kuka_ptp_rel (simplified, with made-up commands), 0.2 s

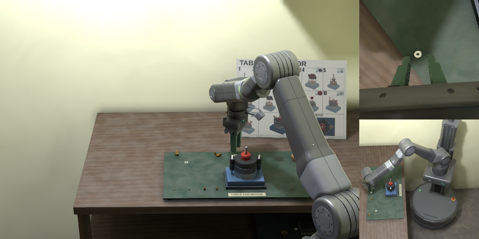R joints 44 58 57 0 66 -39, 474 -497 904, -1 1 -100, 9 100 1, 29. Torso joints 472. Camera 20 1298 1965, 31 -83 -46, -94 -35 0

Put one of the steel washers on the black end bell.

PTP_REL {A1 0.05, A2 0.81, A3 -0.20, A4 0.03, A5 -0.76, A6 -0.24}
